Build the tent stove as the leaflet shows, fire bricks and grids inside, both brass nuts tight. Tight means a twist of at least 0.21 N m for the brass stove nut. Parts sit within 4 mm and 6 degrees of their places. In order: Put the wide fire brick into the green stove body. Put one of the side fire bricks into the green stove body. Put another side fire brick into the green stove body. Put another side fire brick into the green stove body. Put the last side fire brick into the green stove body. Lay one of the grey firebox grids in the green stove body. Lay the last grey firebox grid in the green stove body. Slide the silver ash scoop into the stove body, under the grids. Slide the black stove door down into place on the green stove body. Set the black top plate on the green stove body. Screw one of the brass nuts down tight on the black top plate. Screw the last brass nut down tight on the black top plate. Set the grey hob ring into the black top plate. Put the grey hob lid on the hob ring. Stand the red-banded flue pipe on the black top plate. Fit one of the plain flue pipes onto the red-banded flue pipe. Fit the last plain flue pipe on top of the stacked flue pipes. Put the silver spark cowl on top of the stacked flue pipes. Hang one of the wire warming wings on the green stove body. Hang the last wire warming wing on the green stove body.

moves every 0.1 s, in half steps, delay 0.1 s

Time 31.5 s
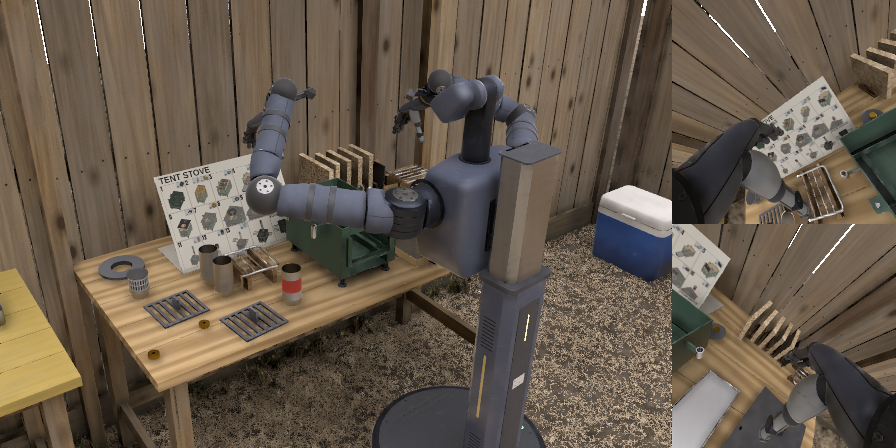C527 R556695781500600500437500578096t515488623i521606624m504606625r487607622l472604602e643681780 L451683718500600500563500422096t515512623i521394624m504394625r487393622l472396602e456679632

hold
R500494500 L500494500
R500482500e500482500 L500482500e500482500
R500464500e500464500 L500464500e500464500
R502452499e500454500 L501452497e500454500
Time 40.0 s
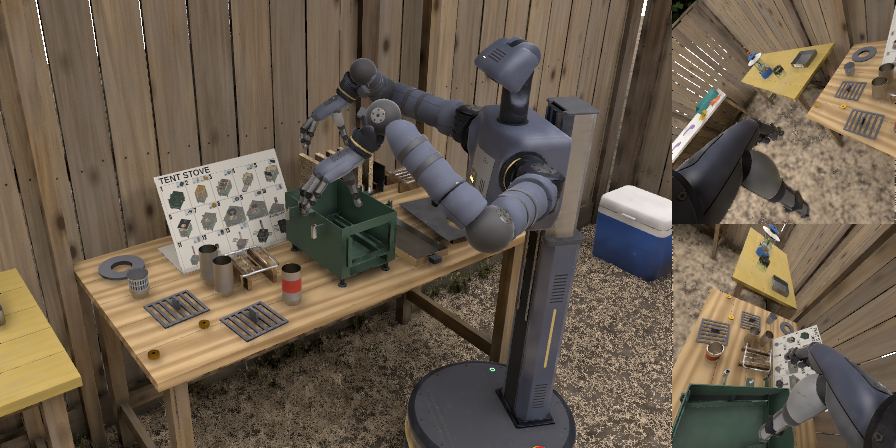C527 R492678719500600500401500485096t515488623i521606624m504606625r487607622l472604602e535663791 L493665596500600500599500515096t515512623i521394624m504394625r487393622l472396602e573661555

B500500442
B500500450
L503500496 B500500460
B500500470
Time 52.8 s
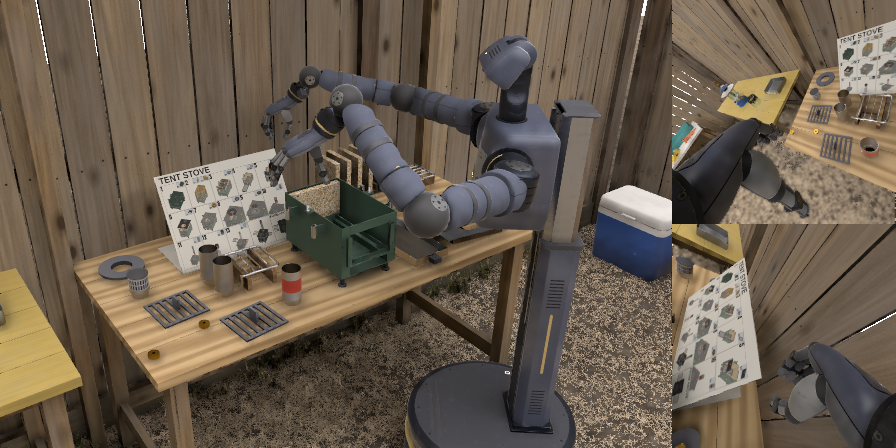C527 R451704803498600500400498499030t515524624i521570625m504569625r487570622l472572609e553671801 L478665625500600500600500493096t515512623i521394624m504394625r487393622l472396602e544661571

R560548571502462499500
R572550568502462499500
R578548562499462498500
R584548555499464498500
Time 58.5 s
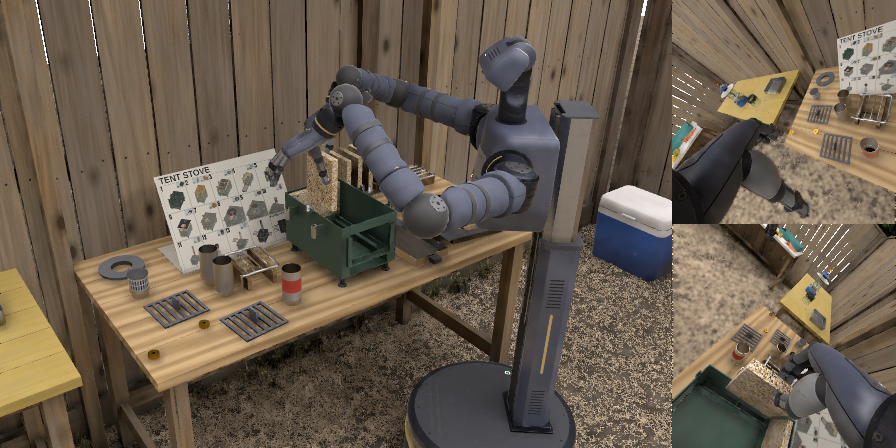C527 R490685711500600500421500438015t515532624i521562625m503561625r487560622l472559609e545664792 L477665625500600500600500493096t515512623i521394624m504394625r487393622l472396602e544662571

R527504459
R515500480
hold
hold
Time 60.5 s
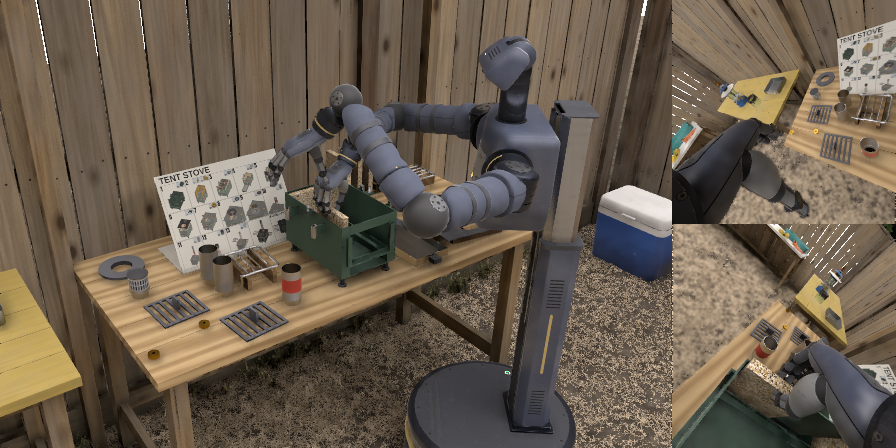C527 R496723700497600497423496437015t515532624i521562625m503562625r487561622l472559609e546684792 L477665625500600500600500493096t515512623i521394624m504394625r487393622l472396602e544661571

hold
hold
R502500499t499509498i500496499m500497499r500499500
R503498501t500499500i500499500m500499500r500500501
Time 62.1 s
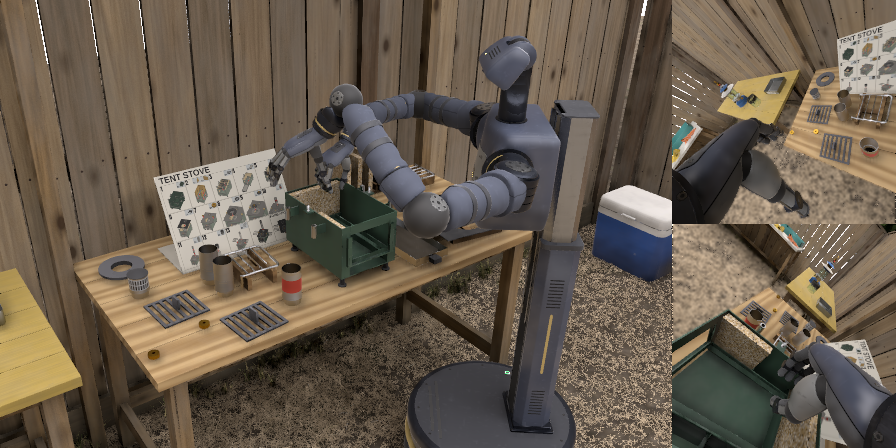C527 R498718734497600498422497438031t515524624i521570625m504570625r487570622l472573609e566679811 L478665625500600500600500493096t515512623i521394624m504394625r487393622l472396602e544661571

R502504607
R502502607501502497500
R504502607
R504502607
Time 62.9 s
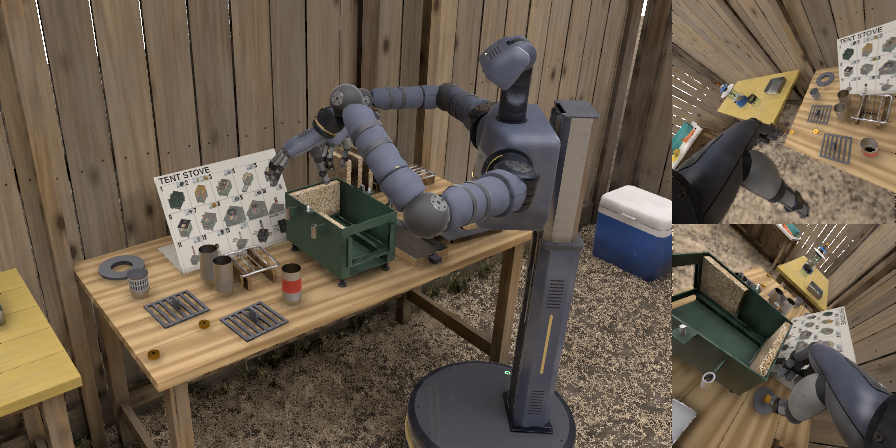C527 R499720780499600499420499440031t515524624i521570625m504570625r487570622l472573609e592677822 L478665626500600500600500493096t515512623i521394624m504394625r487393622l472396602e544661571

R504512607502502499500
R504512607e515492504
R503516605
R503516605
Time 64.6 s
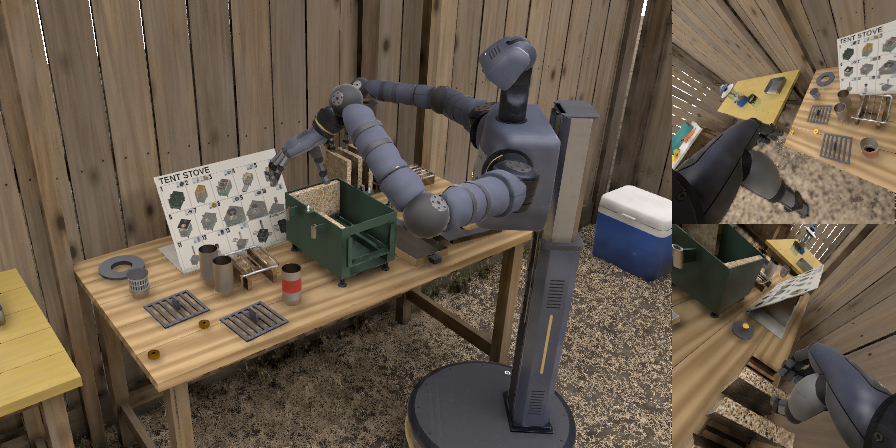C527 R501729840500600500419500442031t515524624i521570625m504570625r487570622l472573609e588679820 L478665626500600500600500493096t515512623i521394624m504394625r487393622l472396602e544661571

R500540500
R500534500e497502499
R500522500
hold
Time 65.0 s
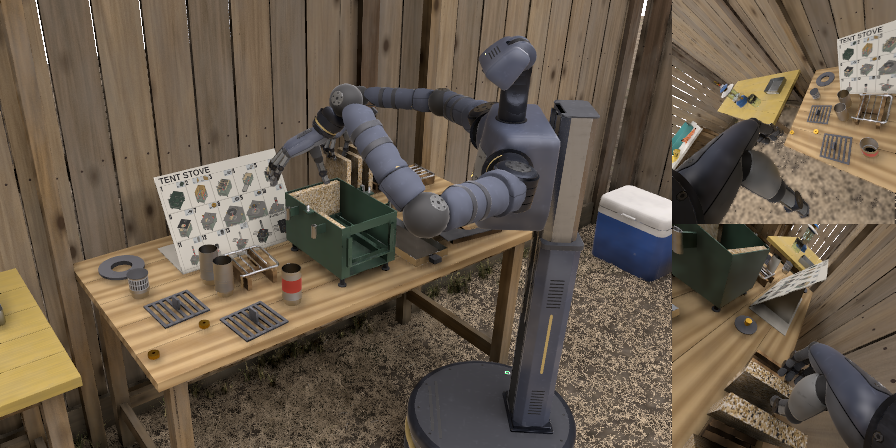C527 R501737840501600500419501442031t515524624i521570625m504570625r487570622l472573609e587681820 L478665626500600500600500493096t515512623i521394624m504394625r487393622l472396602e544661571

hold
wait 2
Rt500504500i500496500m500495500r501495500l501496500
Rt500505500i500490500l501495500
Rt500505500i500495500m500495500r500494500l500495500
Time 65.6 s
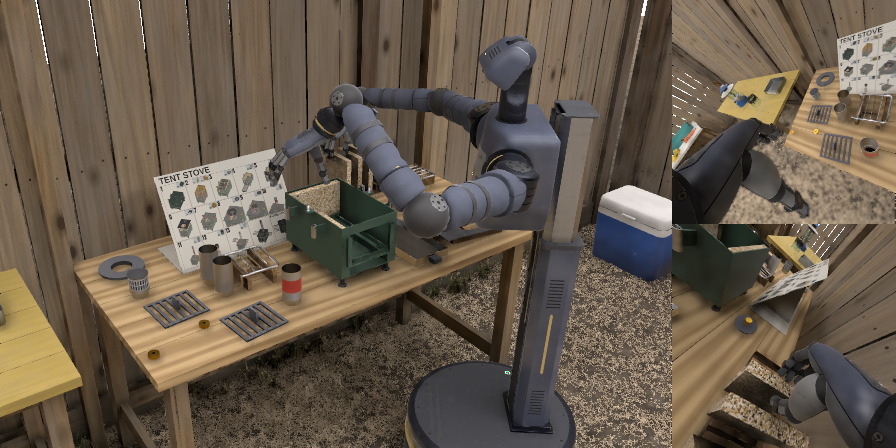C527 R501737840500600500419500442029t515525624i521569625m504569625r487569622l472572609e587680820 L478665626500600500600500493096t515512623i521394624m504394625r487393622l472396602e544661571

Rt500504500i500495500m500495500r500495500l500495500
Rt500504500i500497500m500495500r500495500l500495500
Rt500499500i500499500m500499500r500496500l500495500
Rt501513496i500494497m500498498r500495500l500495500
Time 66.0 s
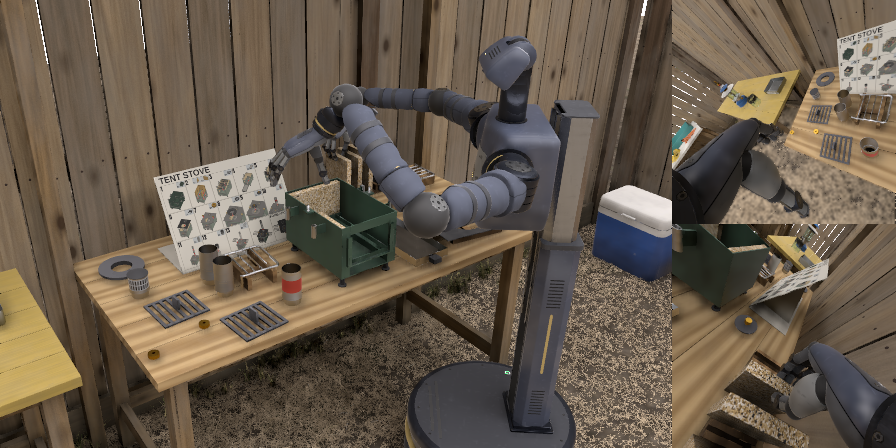C527 R501737840500600500419500442018t515529625i521562626m504562626r488562622l472565609e587680820 L478665626500600500600500493096t515512623i521394624m504394625r487393622l472396602e544661571

Rt503525490i499488495m500495497r500496499
R500496500t503529489i499486495m500493497r500495498
R500478500t503528489i499485495r501494498
R498456496r501494498
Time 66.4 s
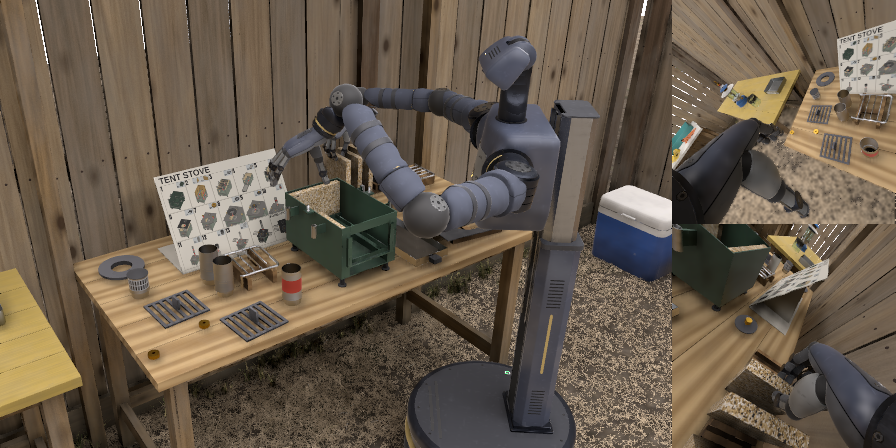C527 R501737840501600500419501441015t515532624i520561625m504562625r487561622l472560609e587680820 L478665626500600500600500493096t515512623i521394624m504394625r487393622l472396602e544661571

R497432479t503526489
R494416459501500502500t502523491i500487495m500494498
R488410437t501520492m500495498r500496498
R485416425500498500500t499518493i500487495m500496498r500497499
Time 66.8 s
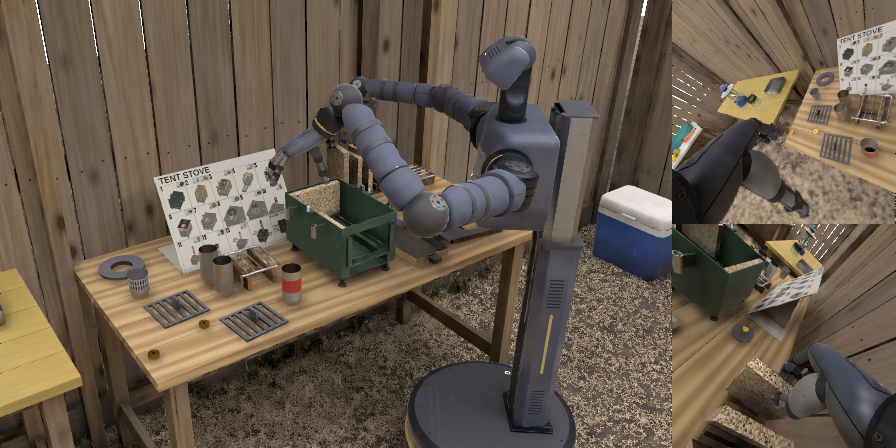C527 R500725836500600500419500441014t517532624i520562625m504561625r488559622l472560609e589677821 L477665626500600500600500493096t515512623i521394624m504394625r487393622l472396602e544661571

R483420422t499517494i500488496
R482420420i500489496
R482418420
R484418419498498501500
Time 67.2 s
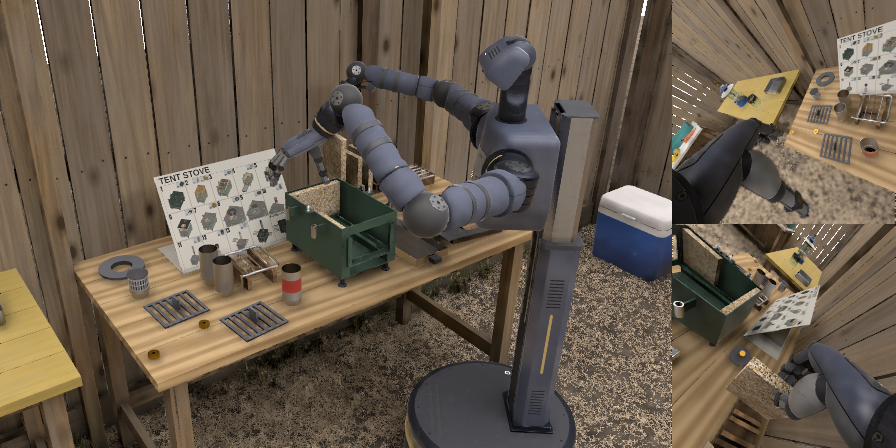C527 R496707819500600501419500441015t516532624i520562625m504561625r487559622l472560609e590674821 L477665626500600500600500493096t515512623i521394624m504394625r487393622l472396602e544661571

R485418421t499518494e474478492 Le500500500
R484420419t499519493i500488496
R482428416t499520493
R480442407500498500500
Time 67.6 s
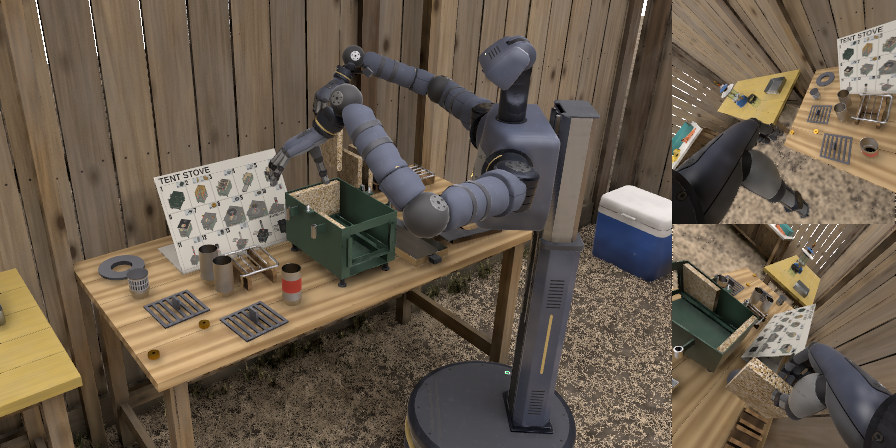C527 R493690802500600500420500440015t516532624i520562625m504561625r487559622l472560609e584669820 L478665626500600500600500493096t515512623i521394624m504394625r487393622l472396602e544661571

R479464399r501496498
R478486393500498500500t499520493
R476496389e457492480
R476500389e453490476
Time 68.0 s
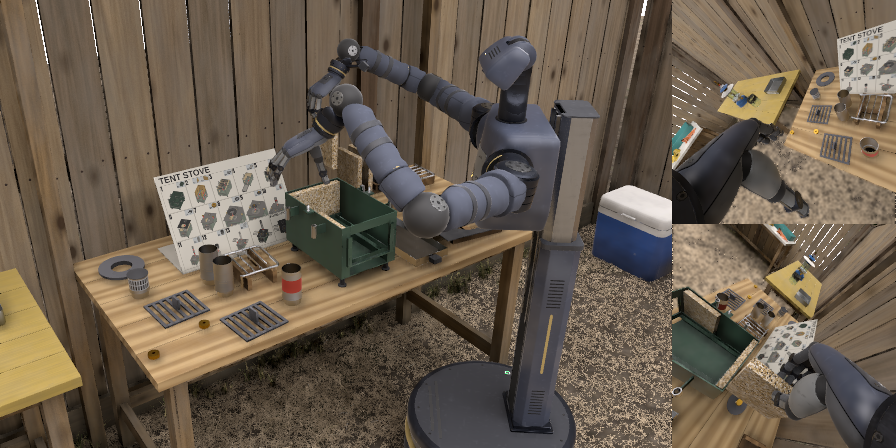C527 R489682781500600500421500439015t516532624i521562625m504561625r488559622l472560609e575667816 L478665626500600500600500493096t515512623i521394624m504394625r487393622l472396602e544661571

R478502389498498501500e449490471
R478502389e447494468
R476500389500498500500e444490462
R477502391e445490458
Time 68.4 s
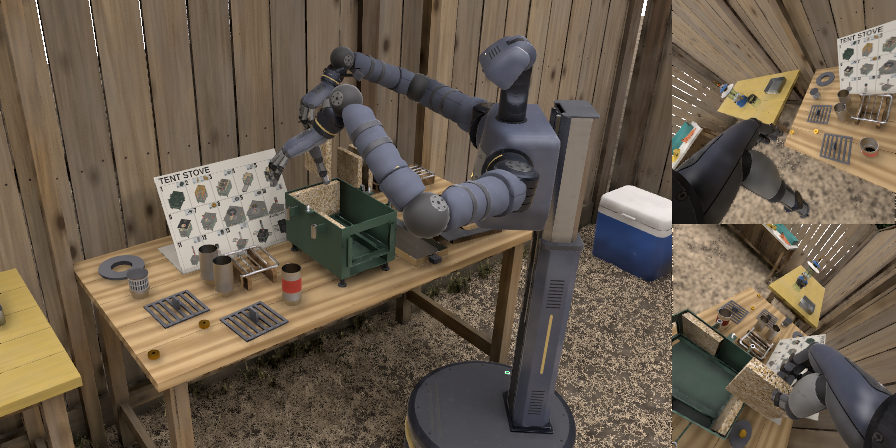C527 R484683757500600500421500438015t516532624i521562625m504561625r488559622l472560609e564665810 L477665626500600500600500493096t515512623i521394624m504394625r487393622l472396602e544661571

R480506397t498520493r500497499
R482510407
R486512429498498501500
R490510451
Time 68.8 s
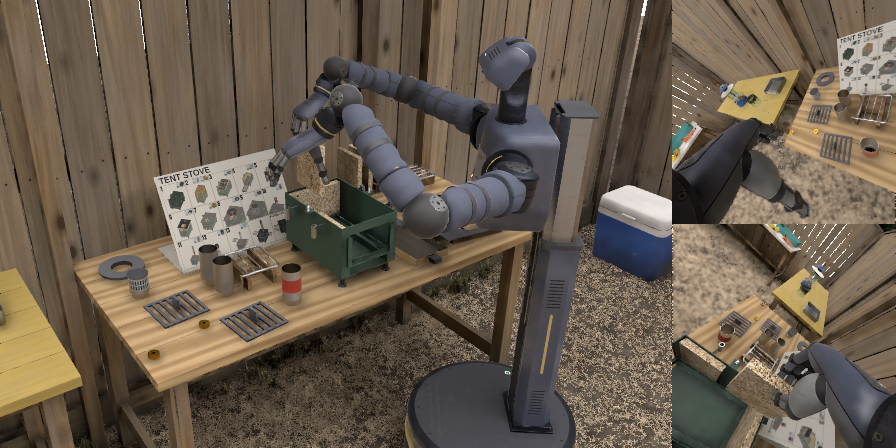C527 R479684734500600500422500438015t515532624i521562625m504561625r487560622l472560609e553664800 L477665625500600500600500493096t515512623i521394624m504394625r487393622l472396602e544661571

R496504478
hold
hold
hold
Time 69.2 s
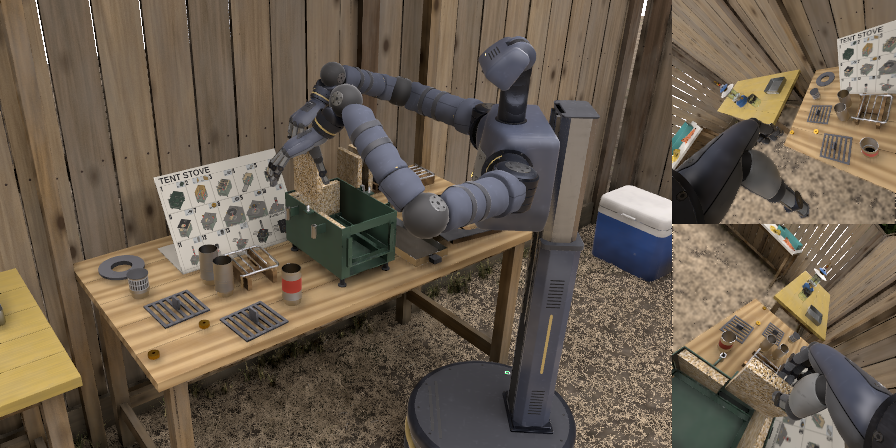C527 R478686728500600499422500437015t515532624i521562625m504561625r487560622l472560609e549664797 L477665626500600500600500493096t515512623i521394624m504394625r487393622l472396602e544661571

hold
R500512500498500501500
R499528503496498500500
R498544505496498500500
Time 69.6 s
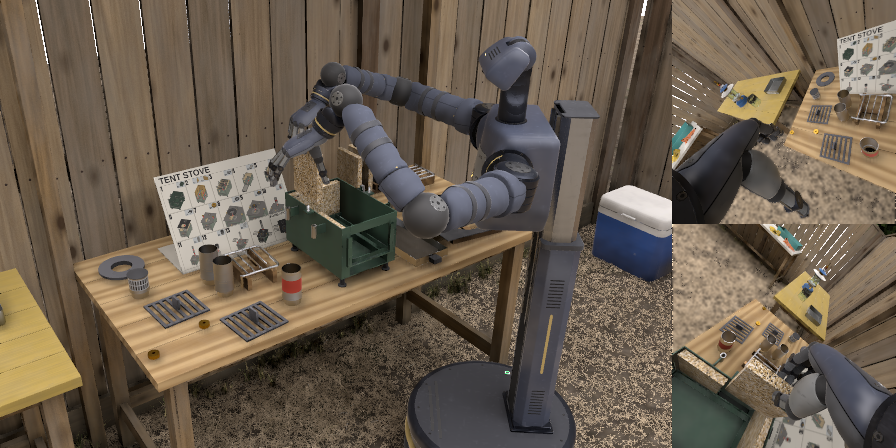C527 R478687728500600499422499437015t515532624i521562625m504561625r487560622l472560609e550665797 L477665625500600500600500493096t515512623i521394624m504394625r487393622l472396602e544661571

R495556504496500500500
R493570503491500500500t498520493r501496498e513534514
R490576502489500501500e511540510
R491570504491500500500e511538508
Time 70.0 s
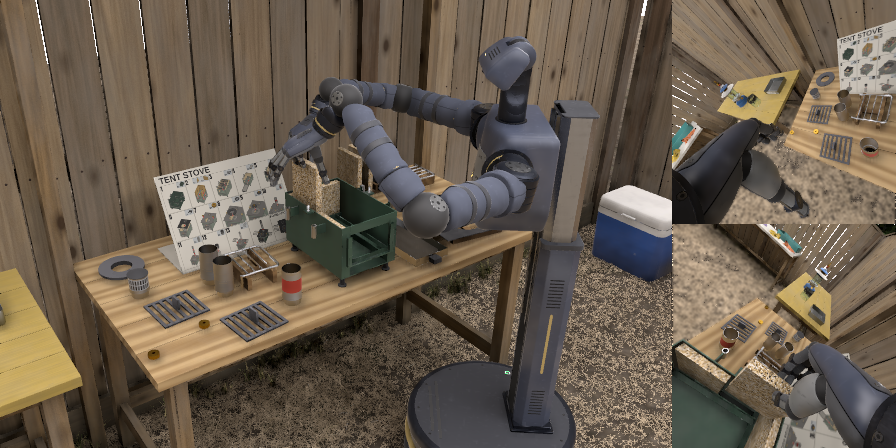C527 R477699728500600494423496437015t515532624i521562625m504561625r487560622l472560609e551672799 L477665626500600500600500493096t515512623i521394624m504394625r487393622l472396602e544661571

R495560503494500501500e510532506
R499548503e510524506
R500538500496500502500e506516504
R500528500
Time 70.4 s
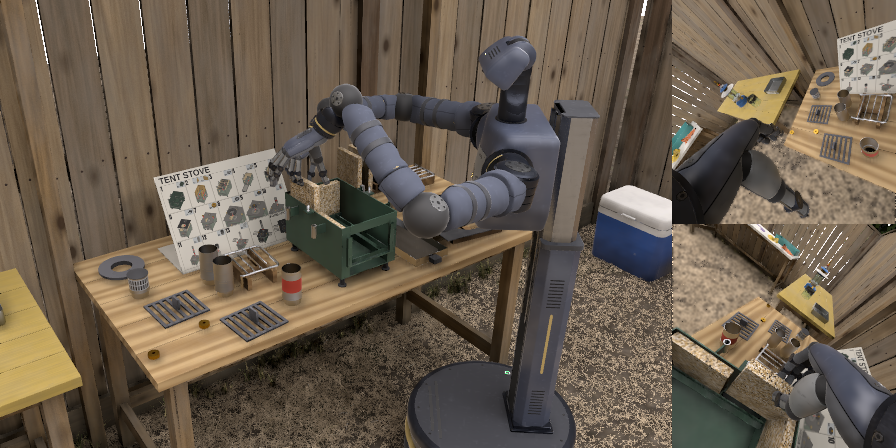C527 R475713729500599489423493437015t515532624i521562625m504561625r488560621l472560609e553679801 L477665626500600500600500493096t515512623i521394624m504394625r487393622l472396602e544661571

R500520500
R500510500
R501504502
R498502505
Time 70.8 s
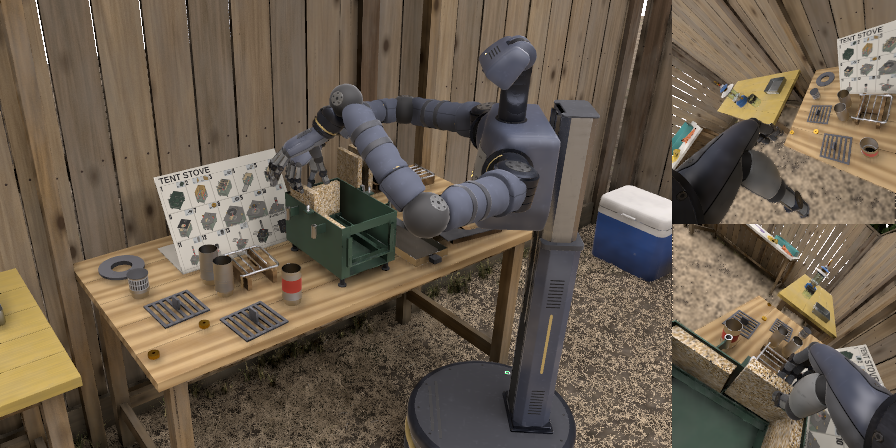C527 R475718729500599488423492437015t515532624i521562625m504561625r488560621l472560609e554681801 L478665626500600500600500493096t515512623i521394624m504394625r487393622l472396602e544661571

R496502506501500502500
R501510502504500503500
R506522495508500503500
R511530490509500505500
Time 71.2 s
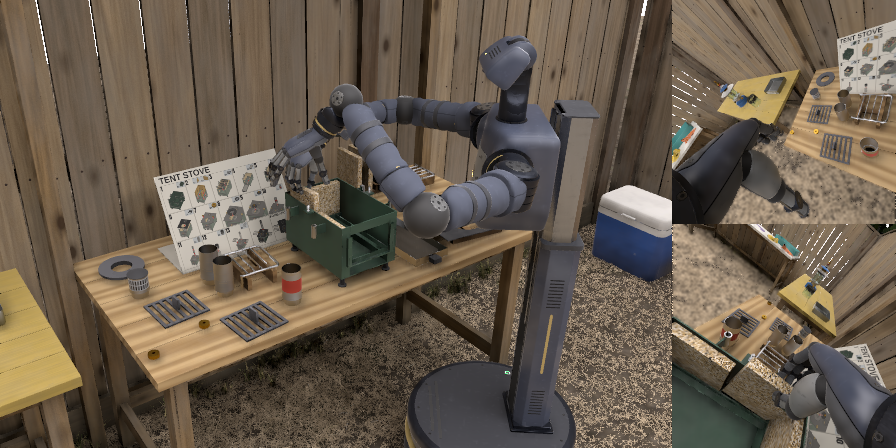C527 R475720729499599489423492437015t515532624i521562625m504561625r488560621l472560609e554682801 L478665625500600500600500493096t515512623i521394624m504394625r487393622l472396602e544661571

R513530490509500505500
R510518493
hold
hold
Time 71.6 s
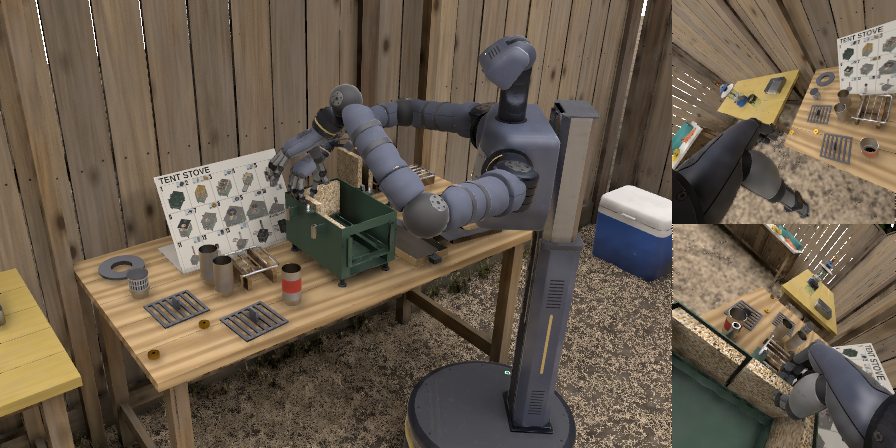C527 R477726728497600495423494437015t515532624i521562625m504561625r488560621l472560609e554683801 L477665626500600500600500493096t515512623i521394624m504394625r487393622l472396602e544661571

hold
Rt499510497i500494498m500498499r500498499
R503496501t501500500i500499500m500499500r500499500
Rt500499500i500502500m500502500r500502500l500502500
R503492501t500498500i500503500m500503500r500503500l500503500
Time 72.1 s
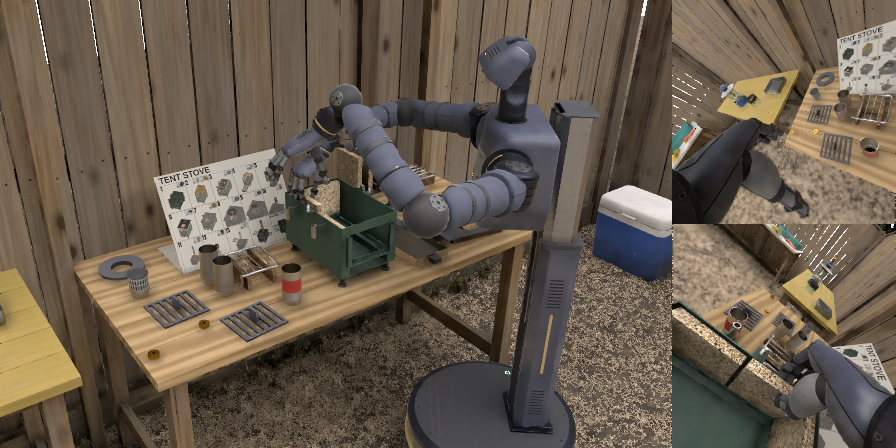C527 R477726728497600495423494437016t515530624i521562625m504562625r488561621l472560609e555683801 L477665626500600500600500493096t515512623i521394624m504394625r487393622l472396602e544661571

R504474503t499497500i500504500m500504500r500505500l500505500
R504458509t500494500i500506500m500506500r500508500l500509500
R511464541l500509500
R523480577502502499500l500507500
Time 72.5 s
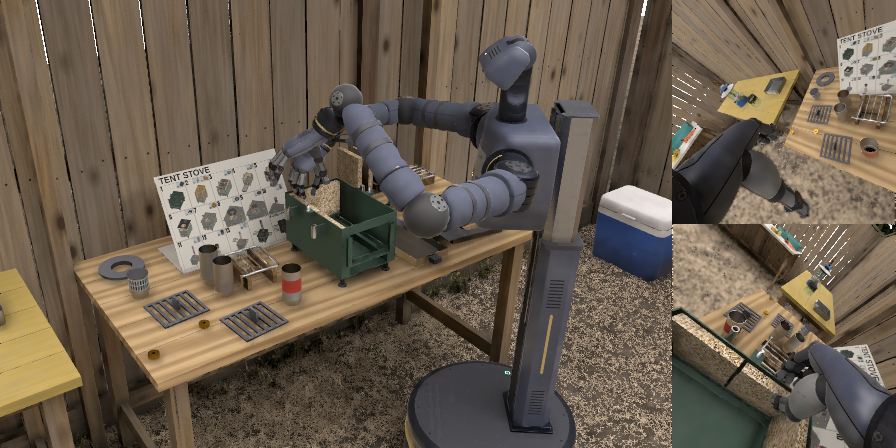C527 R478721729496600495423494437024t515527624i521567625m504566625r488566621l472566609e555681802 L478665625500600500600500493096t515512623i521394624m504394625r487393622l472396602e544661571

R531496603e563488548
R532502609r500501500e569488547
R532504609502502499500
R531504607m500501500
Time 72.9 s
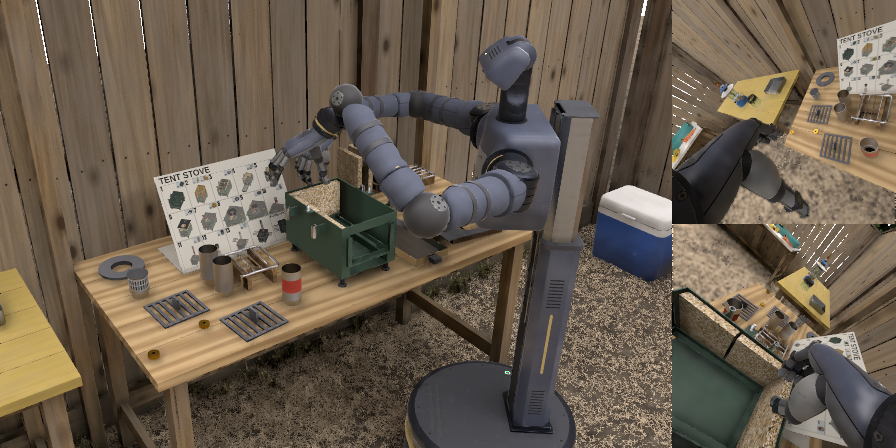C527 R483718748496600496422495438030t515524624i521569625m504569625r488570621l472572609e568679812 L478665626500600500600500493096t515512623i521394624m504394625r487393622l472396602e544661571

R531506607501502497500
R531506607
R531510607
R531510607502502499500
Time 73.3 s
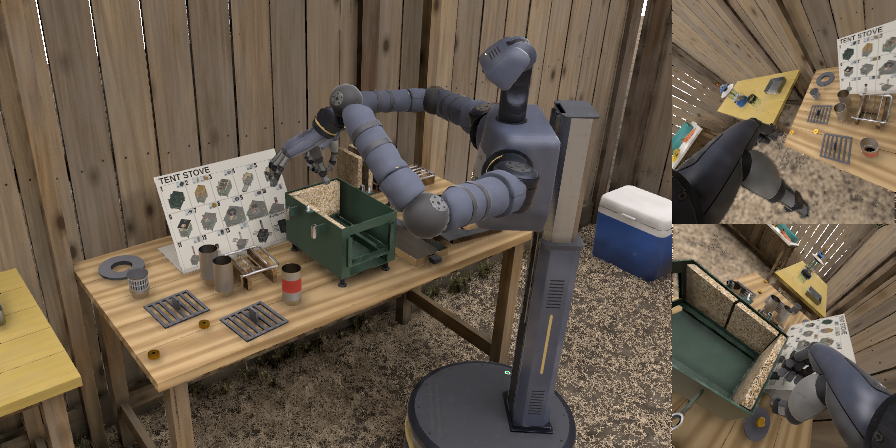C527 R490720772497600497421496439031t515524624i521569625m504570625r488570621l472572609e582678819 L478665625500600500600500493096t515512623i521394624m504394625r487393622l472396602e544661571

R531512607504502498500
R531512607
R531512607501502497500
R531512607501502497500
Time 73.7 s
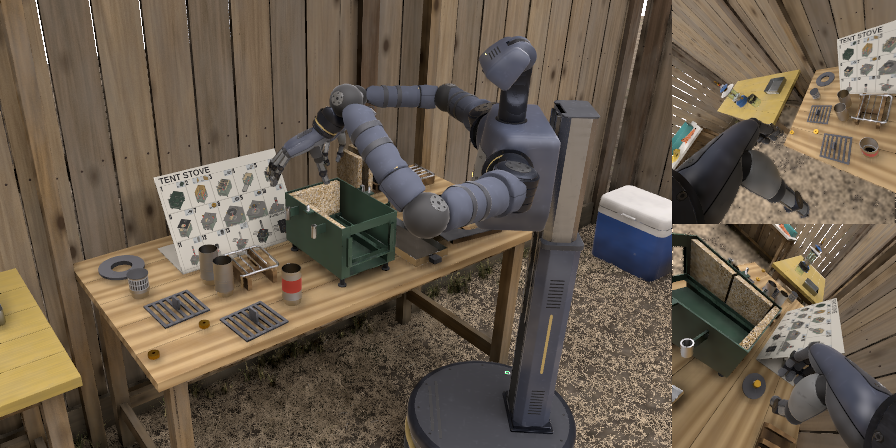C527 R496722795498600498421497439031t515524624i521569625m504570625r488571621l472572609e593677822 L478665625500600500600500493096t515512623i521394624m504394625r487393622l472396602e544661571

R531514607502502499500e525486506
R533514606e517490503
R531512607502502499500
R532514604
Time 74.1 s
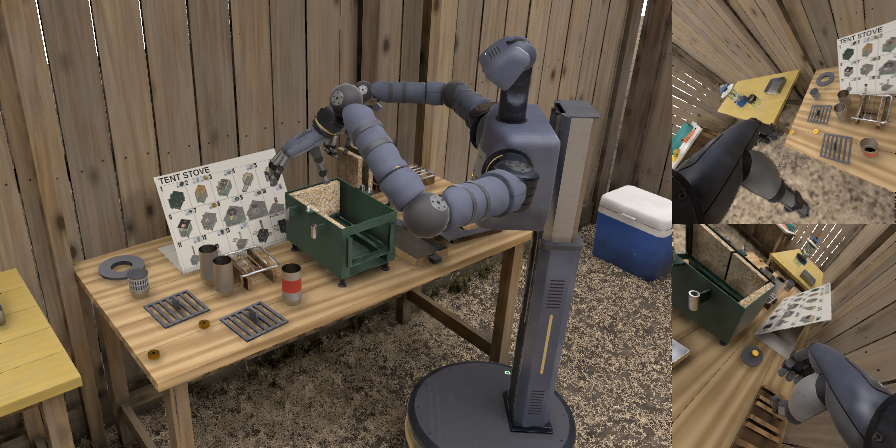C527 R503725819499600498420498441031t515524624i521569625m504570625r488571621l472572609e598675823 L478665626500600500600500493096t515512623i521394624m504394625r487393622l472396602e544661571

R527512600504502498500
R526512592
R521510572
R514506549
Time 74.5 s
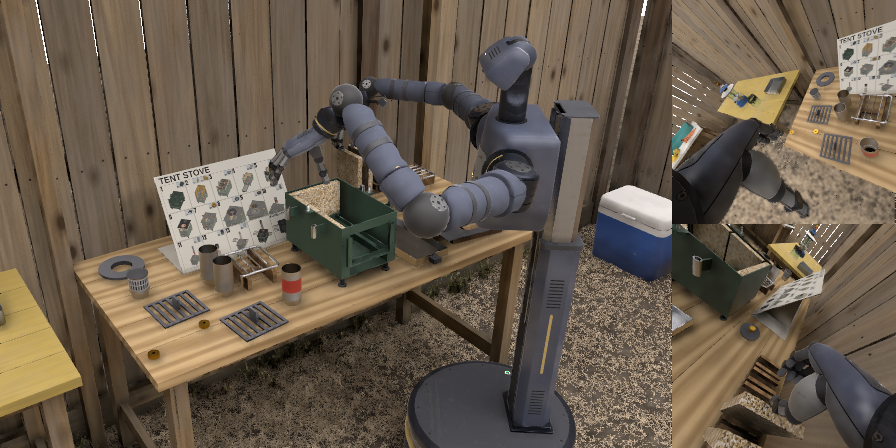C527 R509728840499600500419499441031t515524624i521569625m504570625r488571621l472572609e597676823 L478665626500600500600500493096t515512623i521394624m504394625r487393622l472396602e544661571

R507502523
hold
hold
hold
